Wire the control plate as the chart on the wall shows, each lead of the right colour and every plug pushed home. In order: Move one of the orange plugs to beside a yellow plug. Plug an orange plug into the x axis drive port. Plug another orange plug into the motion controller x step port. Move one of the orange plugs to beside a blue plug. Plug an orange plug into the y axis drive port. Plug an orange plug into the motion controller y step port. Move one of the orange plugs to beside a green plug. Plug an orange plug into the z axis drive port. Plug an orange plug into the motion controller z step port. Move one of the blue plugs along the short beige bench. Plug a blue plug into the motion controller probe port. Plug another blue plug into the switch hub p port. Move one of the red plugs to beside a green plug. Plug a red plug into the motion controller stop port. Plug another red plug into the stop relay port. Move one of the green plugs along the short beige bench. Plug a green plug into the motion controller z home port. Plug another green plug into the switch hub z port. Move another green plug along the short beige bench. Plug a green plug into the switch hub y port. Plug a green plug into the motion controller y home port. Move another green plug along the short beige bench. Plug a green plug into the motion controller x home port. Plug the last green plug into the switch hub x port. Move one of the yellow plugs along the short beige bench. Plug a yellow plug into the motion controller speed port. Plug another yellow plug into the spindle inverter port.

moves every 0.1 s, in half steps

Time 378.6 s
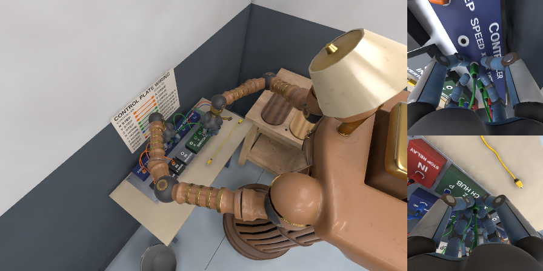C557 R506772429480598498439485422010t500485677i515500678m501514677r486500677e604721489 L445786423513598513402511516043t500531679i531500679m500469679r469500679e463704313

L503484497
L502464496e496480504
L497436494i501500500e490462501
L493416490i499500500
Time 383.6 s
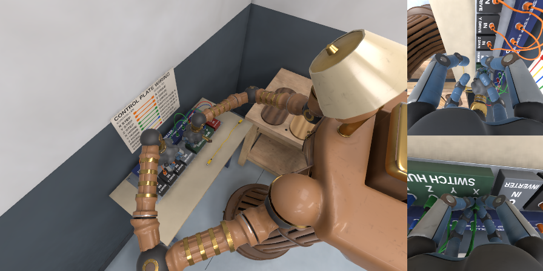C557 R479786420479597510405483474009t500485677i515500677m501514677r486500677e578732472 L459732362512598517402515485043t500531679i531500679m500469679r469500679e463682248

Rt500491500i507500498m499508499r492500499
Rt500484502i516500501m499517502r483501502
Rt500483503i518500503m499519504r481501504
Rt500489503
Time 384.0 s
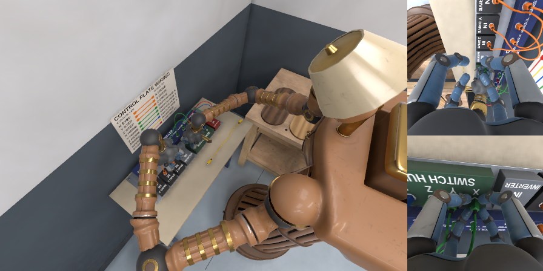C557 R478786420479597511405483474034t500473677i527500677m500527678r473500678e578732471 L458732362512598517402515485043t500531679i531500679m500469679r469500679e463682248

Rt500493502i505500501m500505501r495500501
Rt500495502i500500501
Rt500495502m500499500r502500500
Rt500497501i499500499m500498499r502500499
Rt500504499i493500497m500492497r509500497
Rt500509497i487500494m500486494r514500494
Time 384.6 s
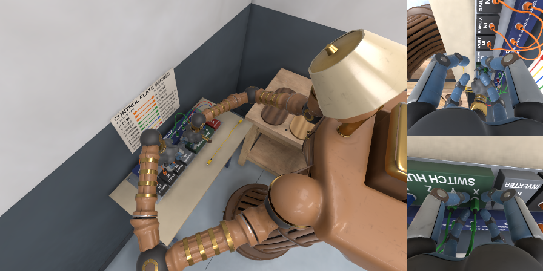C557 R478786420479597511405483474041t500470678i530500678m500530678r470500678e578732471 L458732362512598517402515485043t500531679i531500679m500469679r469500679e463682248

Rt500498501i501500501m500501501r499500501
Rt500495502
hold
R503490500r496500501
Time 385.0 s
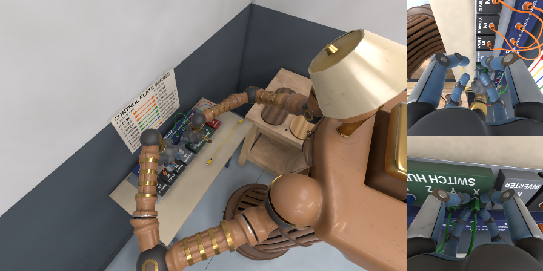C557 R478786420479597511405483474039t500472677i530500678m500530678r471500678e578732471 L459732362512598517402515485043t500531679i531500679m500469679r469500679e463682248

R503476500t500496502
R506452500 L510504502501500499500
R510426496t500500501e483468511 L521514502503496497500
R520410490t500501499e479454516 L538530503507492496500
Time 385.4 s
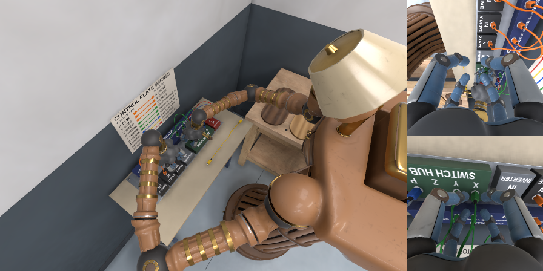C557 R479778420479597510405482474043t500468679i531500679m500531679r469500679e576728473 L460733362513597518402516485043t500531679i531500679m500469679r469500679e463684247

R533408480t500501499e479424530 L556546505510490493500
R548410472e481394542 L569556504513488491500
R558414469e484374545 L573560506516486491500
R568422473499496499500e498376542 L572562505514484492500
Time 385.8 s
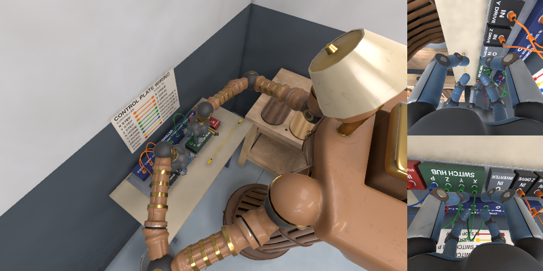C557 R488756414478597511405482474042t500469678i531500679m500531679r469500679e573707482 L474745364517594529406524477043t500531679i531500679m500469679r469500679e468698241

R578430488499490496500e520408539 L571562506514486492500
R584452515496478493500 L568566506516488494500
R586484546495466491500 L561570507514488495500
R585506569498460491500 L551574505510490496500
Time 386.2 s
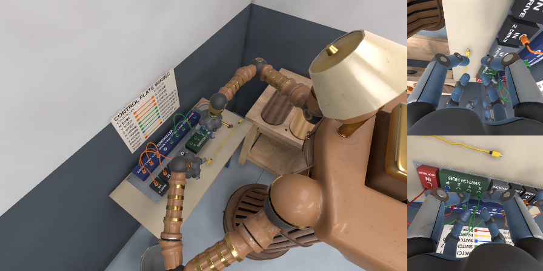C557 R506746416480598507410484459042t500469678i531500679m500531679r469500679e585695491 L488761365518589541410532470043t500531679i531500679m500469679r469500679e478716234

R583516576498456491500e624502544 L542578505507492496500
R580518576499456490500 L531578501506494497500
R579518574499458490500 L521574500504496499500
R578520573500458492500 L513562499
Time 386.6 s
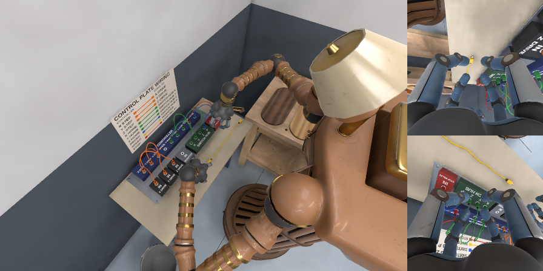C557 R524750433484599500428488432042t500469678i531500679m500531679r469500679e613696499 L495778366518587546412535468043t500531679i531500679m500469679r469500679e489729230

R576520574500458492500e614492512 L506542497
R578518573502458490500 L503522497500500500500
R578516573503456492500
R578518573505456493500
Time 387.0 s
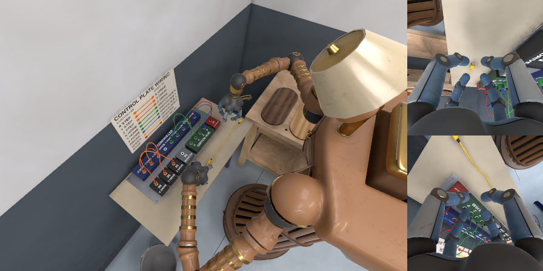C557 R541754449491599496454492412042t500469678i531500679m500531679r469500679e639695500 L496784366518586547412536468043t500531679i531500679m500469679r469500679e491732229

R578518573505458493500
R576520571505458493500e588478487
R575522570505458493500 L500500500
R571530565505460493500
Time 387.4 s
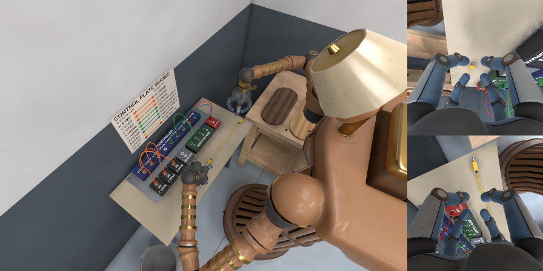C557 R558759465496600497485496401042t500469678i531500679m500531679r469500679e661691497 L496784366518587547412535468043t500531679i531500679m500469679r469500679e491732230

R565546559506464495500
R553562549506470495500
R541576536506478497500
R526584522504486499500
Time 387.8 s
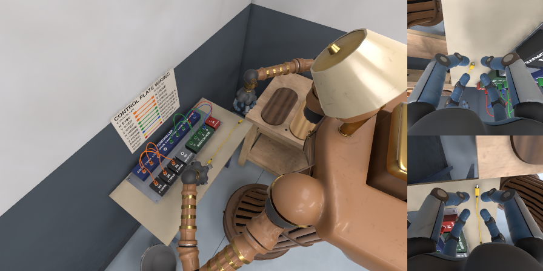C557 R570773477500600499509499400042t500469678i531500679m500531679r469500679e673694492 L496784366518587547412535468043t500531679i531500679m500469679r469500679e491732230

R514584509e502536490
R504570502503498500500e493530495
R500546497
R500522497
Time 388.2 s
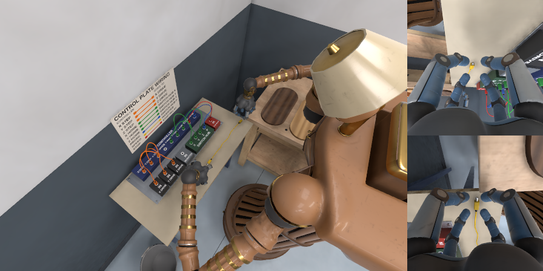C557 R572789479500600500512500401042t500469678i531500679m500531679r469500679e674701490 L496784366518587547412535468043t500531679i531500679m500469679r469500679e491732230

R503506497500500500500
hold
R500498497
hold
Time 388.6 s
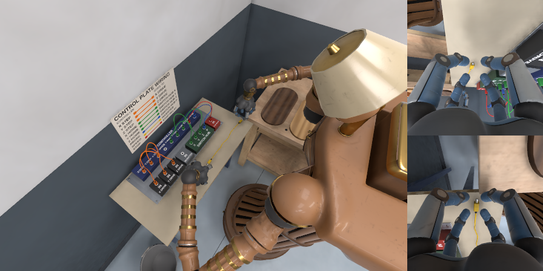C557 R572790478500600500512500401042t500469678i531500679m500531679r469500679e674701490 L496784366518587547412535468043t500531679i531500679m500469679r469500679e491732230

hold
hold
R499498496 L499500496
hold
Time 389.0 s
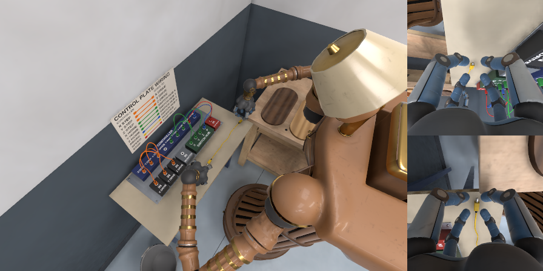C557 R572790478500600500512500401042t500469678i531500679m500531679r469500679e674701490 L495784366518587547412535468043t500531679i531500679m500469679r469500679e491732230

L499498496
hold
hold
R495502486500502500500
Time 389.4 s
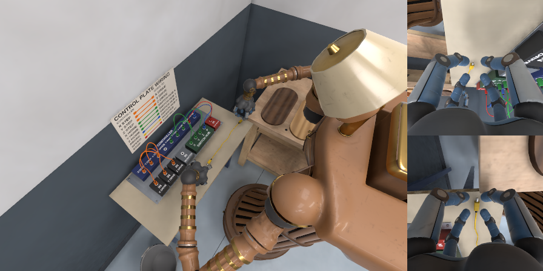C557 R571790478500600500511500401042t500469679i531500679m500531679r469500679e674701490 L495784366518587547412535468043t500531679i531500679m500469679r469500679e491732229

R488508473501504501500
R483516467501506501500
R483524467500506500500
R491530478500504500500
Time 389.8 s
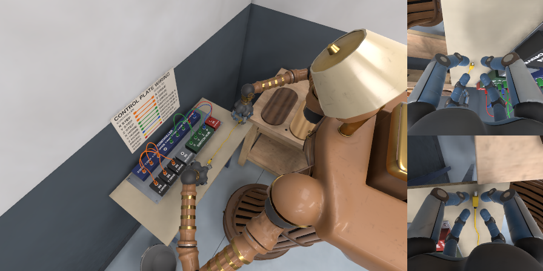C557 R568795471500600500508500400042t500469678i531500679m500531679r469500679e669706490 L495784366518587547412535468043t500531679i531500679m500469679r469500679e491732229

R498530491
R501522499
R501514499
hold
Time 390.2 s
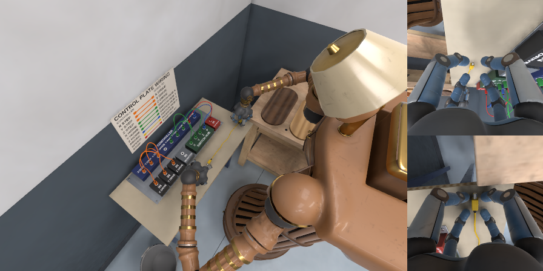C557 R568799471500600500507500400042t500469678i531500679m500531679r469500679e669709490 L495784366518587547412535468043t500531679i531500679m500469679r469500679e491732229

hold
hold
Rt500504500i496500500m500495500r504500500
hold
Rt500504500i495500500m500495500r505500500
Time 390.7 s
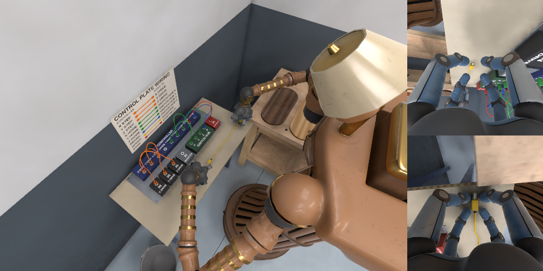C557 R568799471500600500507500400035t500472679i528500679m500527679r472500679e669709490 L495784366518587547412535468043t500531679i531500679m500469679r469500679e491732229

Rt500504500i495500500m500495500r505500500
Rt500504500i495500500m500495500r505500500
Rt500504500i495500500m500495500r505500500
Rt500504500i495500500m500495500r505500500
Rt500505498i492500496m500492496r508500496
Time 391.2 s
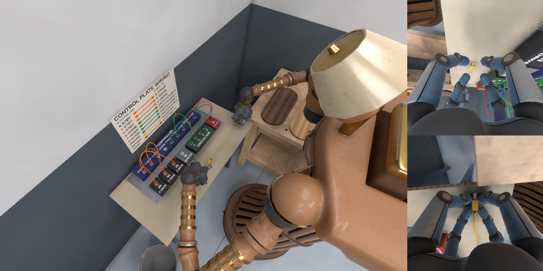C557 R568799471500600500507500400027t500476679i523500679m500523679r476500679e669709490 L495784366518587547412535468043t500531679i531500679m500469679r469500679e491732229

Rt500516490i475499484m500475484r525500484
Rt500526482i462499471m499461471r538500471
Rt500528480i461497470m497461469r539503470
Rt500525483i466491474m494466474r534509475
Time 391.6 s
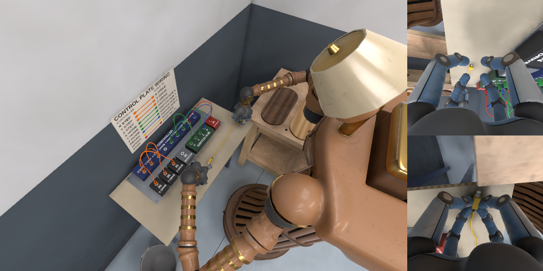C557 R568799471500600500507500400012t500483675i515506674m503514674r485492674e669709490 L495784366518587547412535468043t500531679i531500679m500469679r469500679e491732229

Ri467489475r532512476
Ri467487475r532514476
Ri467486475r532515475
R500492497
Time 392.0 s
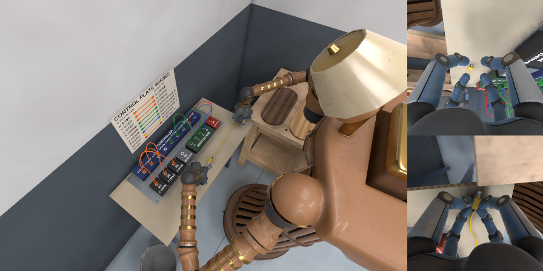C557 R568799471500600500507500400012t500483675i515507674m502514674r485492674e669709490 L495784366518587547412535468043t500531679i531500679m500469679r469500679e491732229

R499480496i467484475r533517475
R498460491
R495436486i467482475m495467475r533518475
R490418480i467481474r533519475
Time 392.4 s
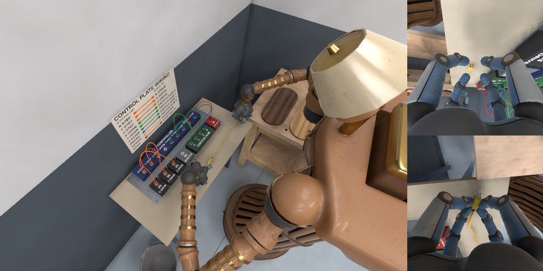C557 R567791470499600500507500400012t500483675i515507674m502514675r485493674e668706491 L495784366518587547412535468043t500531679i531500679m500469679r469500679e491732229

R483410470
R479408462500498500500i467479473m494467474r533521474
R476408459
R474408456499498499500i467477473m493467474r533522473
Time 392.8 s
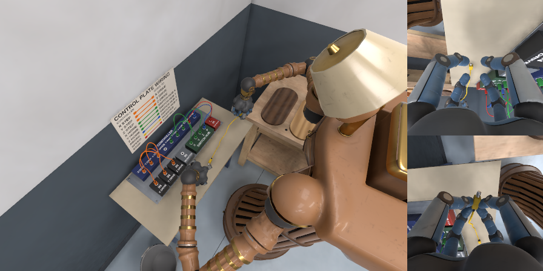C557 R562771462499600501508501400012t500483675i515507674m503514675r485494674e662698495 L495784366518587547412535468043t500531679i531500679m500469679r469500679e491732229

R472408452
R471412448499498499500t501524483i467475472r533523473
R468414445499496499500e423450522
R466418442t501524483i466474472m492467475r533524473
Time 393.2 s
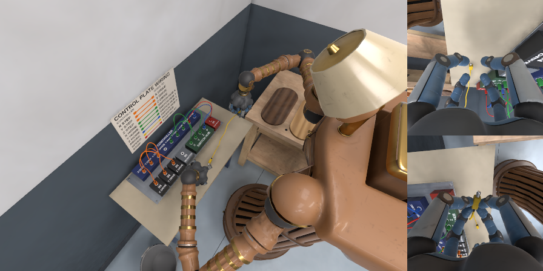C557 R556751452500600501509501400012t500483675i515506674m503514675r485494674e647688500 L495784366518587547412535468043t500531679i531500679m500469679r469500679e491732229

R463422439t501524483r533525473
R462428435499498501500
R460432433500496500500t500524484i465494473m497466473r534502473
R458434430499496499500e392450498
